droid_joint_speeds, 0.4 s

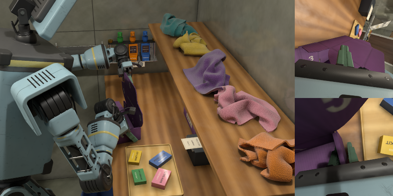R joints 31 15 -44 121 -13 -106 63, 419 -144 20, 52 -23 -82, -39 -92 1, 20. L joints 74 19 -44 62 101 -88 9, 553 59 139, -24 -79 -56, -22 -51 83, 0. Torso joints 469. Base. Camera -268 -1134 937, 52 68 -51, 80 -61 1

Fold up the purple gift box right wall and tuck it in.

[0.00, -0.01, 0.01, -0.01, 0.01, 0.00, 0.01, 1.00, 0.03, -0.19, 0.06, -0.75, -0.06, 0.12, -0.58, 0.98, 0.002, 0.000, 0.000, 0.000]
